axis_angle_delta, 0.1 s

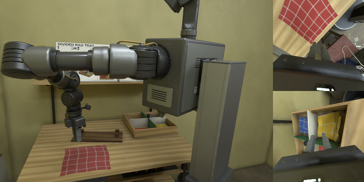R 419 -367 144, 37 -44 -82, -86 19 -48, 24. L 399 327 188, 1 -9 -100, -100 0 -1, 17. Base. Camera -350 705 614, 68 -70 -22, -71 -70 4

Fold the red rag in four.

right position: -0.4 3.5 -0.2; rotation: -0.25 0.05 0.97 9.8; gripper: 3.6
left position: 0.2 0.3 -0.6; rotation: 0.45 0.00 -0.89 2.2; gripper: 3.6
base: 0.0 0.0 0.0
